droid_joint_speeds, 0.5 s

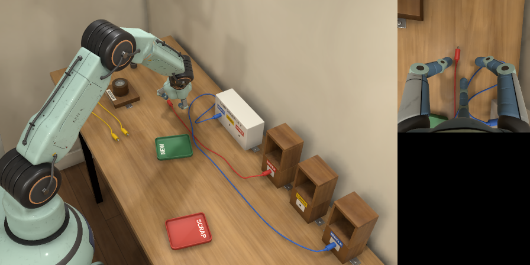R joints -20 39 92 46 32 8, 539 313 63, 15 49 -86, 91 -41 -8, 51, tips 0 -33 147, 29 17 147, -29 17 147. Torso joints 290. Base. Camera -18 -844 1155, 35 62 -71, 87 -49 -1

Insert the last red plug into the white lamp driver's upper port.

[-0.06, 0.07, -0.11, -0.05, 0.07, -0.02, 0.64, 0.000, 0.000, 0.000, 0.000, 0.000, 0.000, 0.000, 0.000, 0.000, 0.000, 0.000, 0.000, 0.000]
